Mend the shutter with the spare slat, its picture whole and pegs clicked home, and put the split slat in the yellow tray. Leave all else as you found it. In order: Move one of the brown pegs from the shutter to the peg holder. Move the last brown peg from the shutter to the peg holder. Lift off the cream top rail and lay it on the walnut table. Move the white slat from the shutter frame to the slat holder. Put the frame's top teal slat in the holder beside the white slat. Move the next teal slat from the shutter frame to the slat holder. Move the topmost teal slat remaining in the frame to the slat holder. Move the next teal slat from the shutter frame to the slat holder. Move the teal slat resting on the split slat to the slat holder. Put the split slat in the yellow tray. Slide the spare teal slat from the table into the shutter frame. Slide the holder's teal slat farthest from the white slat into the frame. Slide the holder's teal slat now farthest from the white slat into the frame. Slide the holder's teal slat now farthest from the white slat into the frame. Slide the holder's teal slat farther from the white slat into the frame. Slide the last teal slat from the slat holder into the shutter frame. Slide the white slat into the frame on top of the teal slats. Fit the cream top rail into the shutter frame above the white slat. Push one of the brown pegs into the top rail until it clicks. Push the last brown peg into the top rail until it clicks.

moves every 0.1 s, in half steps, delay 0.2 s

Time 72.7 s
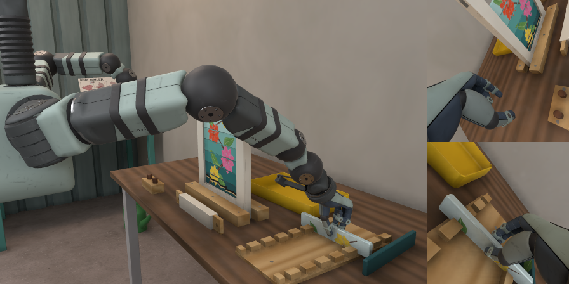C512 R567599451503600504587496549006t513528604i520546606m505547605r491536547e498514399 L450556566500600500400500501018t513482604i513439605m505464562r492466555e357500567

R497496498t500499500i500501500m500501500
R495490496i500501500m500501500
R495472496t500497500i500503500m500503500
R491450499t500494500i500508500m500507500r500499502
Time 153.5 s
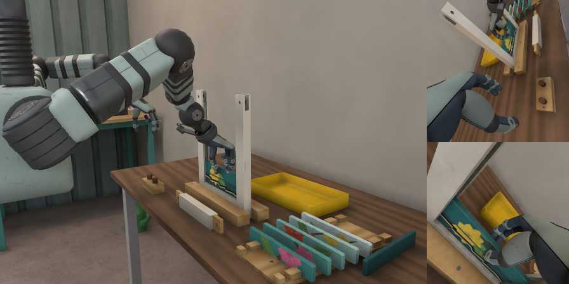C512 R503580516500600500587500550021t513523605i520556605m505556606r491534555e479495445 L440556567500600500404500527052t513493604i519428605m506429605r492466555e350503565

hold
hold
R501498496
hold
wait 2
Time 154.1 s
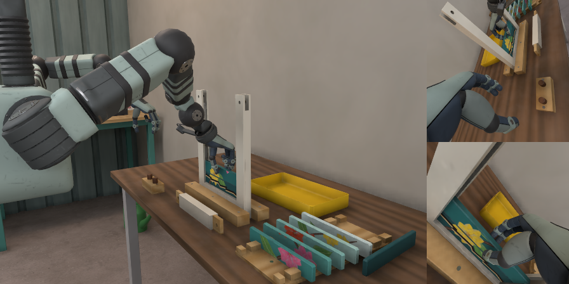C512 R503580516500600500587500550021t513523605i520556605m505556606r491534555e479495445 L440556567500600499404500526052t513493604i519428605m506429605r492466555e350503565

R500502497t500505500i500496500m500495500
Rt500506500i500495500m500494500
R500504497t500506500i500494500m500494500
R500504497t500506500i500494500m500494500
R500504497t500506500i500494500m500494500
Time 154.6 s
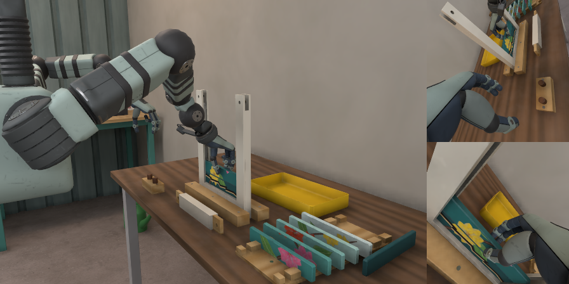C512 R503581515500600500587500550013t513527605i520552606m505552606r491534555e479496445 L440556567500600499404500526052t513493604i519428605m506429605r492466555e350503565

R500504497t500501500i500494500m500494500
Rt500505498i499498499m500498498
Rt501510496i499497498m500497497r500500498
hold
